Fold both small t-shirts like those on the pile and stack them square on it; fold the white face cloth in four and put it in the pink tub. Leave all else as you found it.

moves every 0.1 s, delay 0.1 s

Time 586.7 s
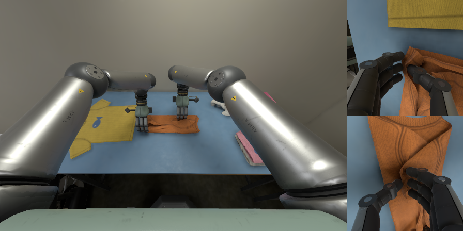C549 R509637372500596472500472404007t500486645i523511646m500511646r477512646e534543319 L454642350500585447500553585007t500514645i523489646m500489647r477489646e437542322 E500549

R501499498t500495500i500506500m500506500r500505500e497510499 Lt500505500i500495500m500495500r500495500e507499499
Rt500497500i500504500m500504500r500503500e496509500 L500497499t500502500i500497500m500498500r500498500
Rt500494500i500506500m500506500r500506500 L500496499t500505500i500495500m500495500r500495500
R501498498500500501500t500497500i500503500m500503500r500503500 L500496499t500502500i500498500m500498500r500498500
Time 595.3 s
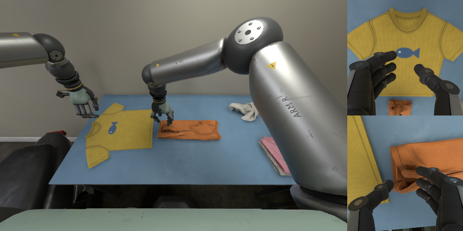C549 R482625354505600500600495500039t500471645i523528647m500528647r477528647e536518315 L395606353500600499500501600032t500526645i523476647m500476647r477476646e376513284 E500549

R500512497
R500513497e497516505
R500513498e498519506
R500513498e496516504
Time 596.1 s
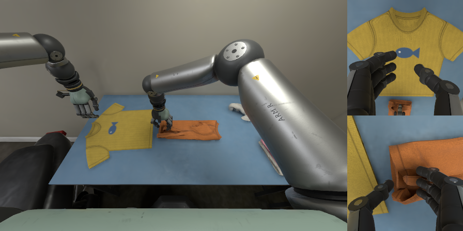C549 R481636352505600500600495500039t500471645i523528647m500528647r477528647e535528317 L395607353500600500500500600032t500526645i523476647m500476647r477476646e376513284 E500549

R500508498500501500500e498512502
R500506498e498512502
Re498508501
hold
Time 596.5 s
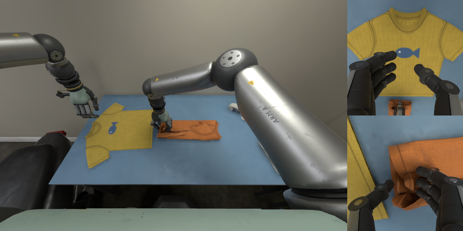C549 R481640352505600500600495499039t500471645i523528647m500528647r477528647e535532318 L395606353500600499500501600032t500526645i523476647m500476647r477476646e376513284 E500549

hold
R501499499
hold
R501500499
R501501499
R501502499
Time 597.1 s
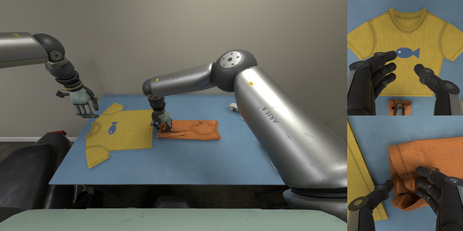C549 R481640352505600500600495499039t500471645i523528647m500528647r477528647e535533318 L395606353500600499500501600032t500526645i523476647m500476647r477476646e376513284 E500549

R501502499
R501502499
R501502499
R501502499
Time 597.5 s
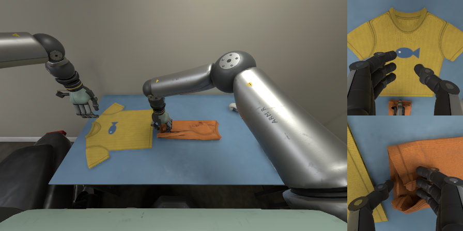C549 R481642352505600500600495499039t500471645i523528647m500528647r477528647e535534319 L395606353500600499500501600032t500526645i523476647m500476647r477476646e376513284 E500549

hold
hold
R501501499
hold
Ri500501500
Rm500501501
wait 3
R502502498
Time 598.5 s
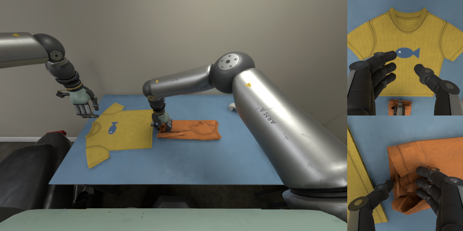C549 R481642352506600500600494499039t500471645i523528646m500528647r477528647e534534319 L395606353500600499500501600032t500526645i523476647m500476647r477476646e376513284 E500549

Rt500502500i500498500m500498500r500498500
R501501499t500501500i500500501m500499500r500499500
R501501499t500506499i500497500m500497500r500497500
Rt500512497i500494499m500494499r500494499
R501502498t500516495i500492498m500491498r500492498
Rt500514496i500492498m500491498r500492498
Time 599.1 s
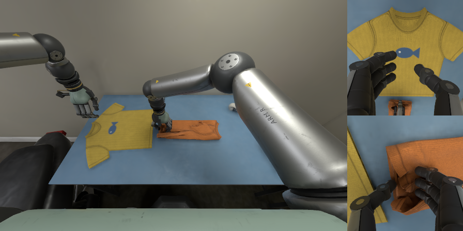C549 R481642352506600500600494499029t500478644i523524646m500524646r477524646e535534319 L395606353500600499500501600032t500526645i523476647m500476647r477476646e376513284 E500549

Rt500510497i500493499m500493499r500493499
Rt500506499i500494500m500494500
R501501499t500504500i500495500m500495500r500496500
hold
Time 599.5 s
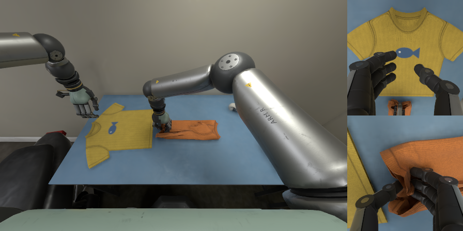C549 R481642352506600500600494499010t500489640i523517645m500517645r477516645e535534319 L395606353500600499500501600032t500526645i523476647m500476647r477476646e376513284 E500549

R501502499t500499502i500499501m500498501
Rt500497502r500500501
Rt500499501i500499501m500498501r500499501
Rt500504499i500497500m500496500r500497500
R500502498t500507498i500496499m500495499r500496499
R500502498t500508497i500495499m500494499r500495499
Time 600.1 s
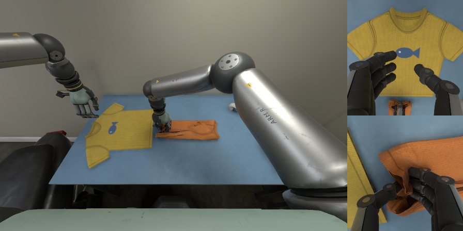C549 R481642352506600500600494499008t500488642i523514645m500514645r477513645e535534319 L395606353500600500500500600032t500526645i523476647m500476647r477476646e376513284 E500549

Rt500508497i500495499m500494499r500495499
Rt500507497m500493499
Ri500496499r500497499
R501501498m500493498
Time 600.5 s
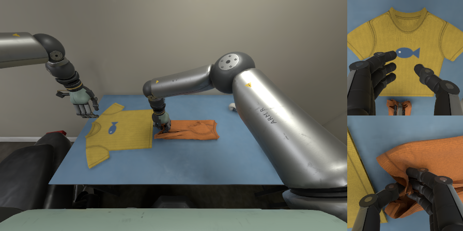C549 R481642352506600500600494499003t500492641i523511645m500513645r477508644e535534319 L395606353500600499500501600032t500526645i523476647m500476647r477476646e376513284 E500549

Rt500506497
Ri500497499
Rt500507498
hold
Rr500498500
Rt500507497i500497499m500492498
R501498499
R503496499500500502500i500496499r500498499
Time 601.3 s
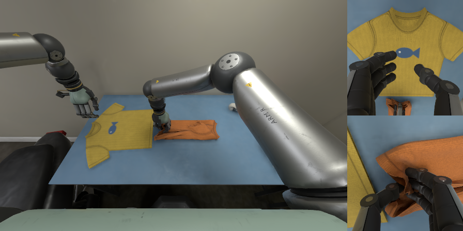C549 R481642352505600500600495499003t500493642i523509645m500513645r477507644e535534319 L395606353500600499500501600032t500526645i523476647m500476647r477476646e376513284 E500549

R504494498500499503500t500508497
R506489498500499503500m500491498
R507485499500500503500r500498500
R507483499500500503500t500508496
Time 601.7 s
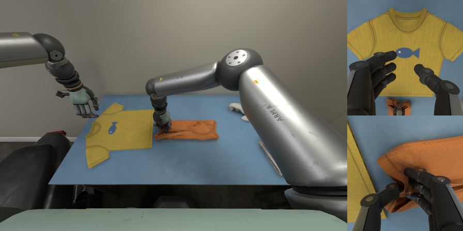C549 R482639352502600500600498500002t500493642i523507644m500513646r477506644e539532319 L395606353500600499500501600032t500526645i523476647m500476647r477476646e376513284 E500549

R508482498500500503500t500508496i500497500m500490497r500498500
R509481499500500503500
R509482499500500503500t500509496
R510483499m500489496r500499500
